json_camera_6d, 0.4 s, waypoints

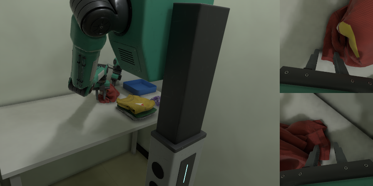R -214 -44 1537, -29 90 34, 8 -33 94, 37. L -270 33 1345, -11 88 46, 92 -9 39, 38. Base. Camera 603, 9 -92 -38
{"right": {"position": [-0.214, -0.044, 1.537], "rotation": [-0.954, -0.300, -0.024, 0.079, -0.328, 0.941], "gripper": 0.037}, "left": {"position": [-0.270, 0.033, 1.345], "rotation": [-0.386, -0.466, 0.796, 0.916, -0.093, 0.389], "gripper": 0.038}, "base": [0.000, 0.000, 0.000]}

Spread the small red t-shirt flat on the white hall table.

{"right": {"position": [-0.217, -0.031, 1.541], "rotation": [-0.954, -0.300, -0.024, 0.079, -0.328, 0.941], "gripper": 0.037}, "left": {"position": [-0.271, 0.044, 1.351], "rotation": [-0.386, -0.466, 0.797, 0.916, -0.093, 0.389], "gripper": 0.038}, "base": [0.000, 0.000, 0.000]}
